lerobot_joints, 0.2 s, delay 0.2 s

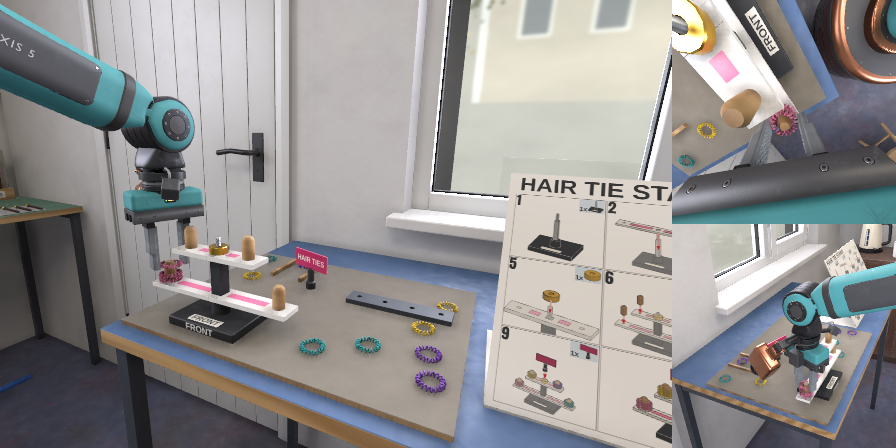R joints 7 -8 119 0 69 -74, 552 -64 854, 0 0 -100, -92 39 0, 37. Camera 124 -531 1059, 91 35 -23, 36 -93 3
{"j1.pos": 7.4, "j2.pos": -7.7, "j3.pos": 118.9, "j4.pos": -0.1, "j5.pos": 68.5, "j6.pos": -74.2, "grip.pos": 34}

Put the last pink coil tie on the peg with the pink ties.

{"j1.pos": 7.4, "j2.pos": -7.5, "j3.pos": 119.6, "j4.pos": -0.1, "j5.pos": 67.6, "j6.pos": -74.2, "grip.pos": 30}
